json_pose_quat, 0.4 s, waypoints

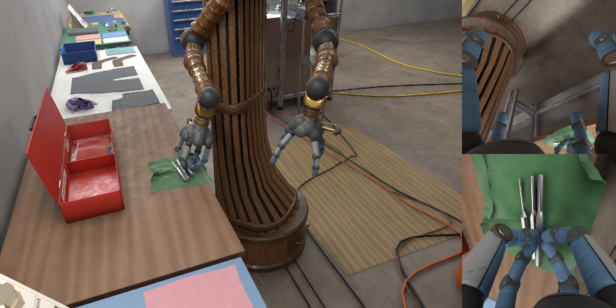R -48 -588 880, -23 -29 -93, 96 7 -26, 10, tips 0 -14 176, 16 4 177, 3 15 176, -14 -3 176. L 334 -391 913, -17 -3 -98, 79 -61 -12, 195, tips 0 109 179, 110 0 179, 0 -110 179, -110 0 179. Base. Camera 654 -1505 1599, -42 75 -51, 88 47 -3
{"right": {"position": [-0.048, -0.588, 0.880], "rotation": [0.011, 0.654, 0.732, -0.190], "gripper": 0.010, "thumb": [0.000, -0.014, 0.176], "index": [0.016, 0.004, 0.177], "middle": [0.003, 0.015, 0.176], "ring": [-0.014, -0.003, 0.176]}, "left": {"position": [0.334, -0.391, 0.913], "rotation": [0.026, -0.892, -0.443, 0.084], "gripper": 0.195, "thumb": [0.000, 0.109, 0.179], "index": [0.110, 0.000, 0.179], "middle": [0.000, -0.110, 0.179], "ring": [-0.110, 0.000, 0.179]}, "base": [0.000, 0.000, 0.000]}

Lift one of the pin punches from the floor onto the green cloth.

{"right": {"position": [-0.048, -0.588, 0.881], "rotation": [0.012, 0.656, 0.733, -0.183], "gripper": 0.028, "thumb": [0.000, -0.025, 0.178], "index": [0.024, 0.000, 0.178], "middle": [0.000, 0.025, 0.178], "ring": [-0.025, 0.000, 0.178]}, "left": {"position": [0.334, -0.390, 0.913], "rotation": [0.027, -0.892, -0.443, 0.086]}}
